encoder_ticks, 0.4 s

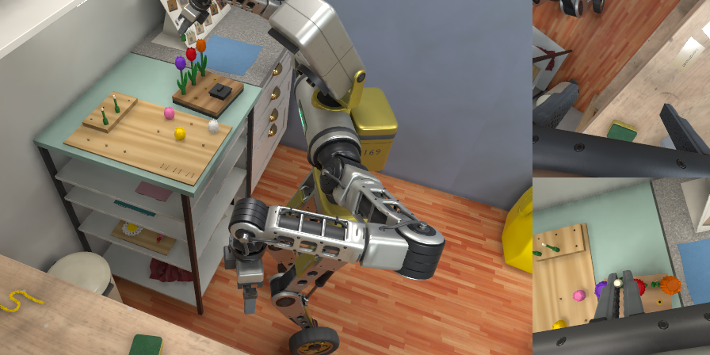R joints 83 87 -56 101 -105 93 37, 430 -518 262, 46 -23 -85, -45 -89 0, 7. L joints 28 115 -15 115 116 -94 16, 291 431 234, 0 0 -100, 0 100 0, 110. Torso joints 416. Base. Camera 342 889 1056, -11 -67 -74, -99 11 5
2998,3041,1413,3203,855,3103,2464,7,2366,3357,1877,3355,3370,982,2235,110,416,0,0,2048

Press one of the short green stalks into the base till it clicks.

3013,3245,1294,3328,916,2978,2452,0,2365,3357,1880,3353,3371,980,2234,110,415,0,0,2048
